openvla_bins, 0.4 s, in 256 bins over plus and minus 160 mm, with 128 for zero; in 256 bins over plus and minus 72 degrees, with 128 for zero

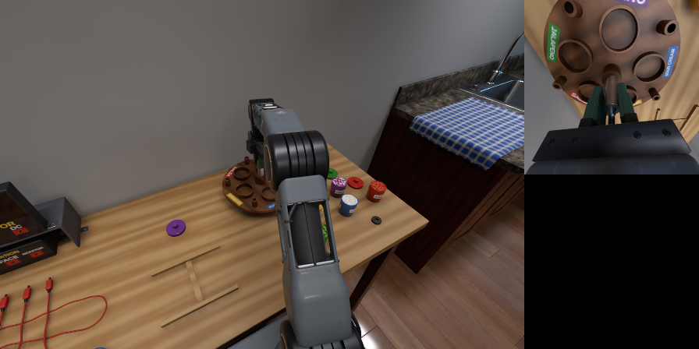R -2 -44 830, 0 75 66, 48 58 -66, 21. Base. Camera 661, 0 -75 -66

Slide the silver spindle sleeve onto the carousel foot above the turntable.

128 128 128 127 128 128 104 128 128 128
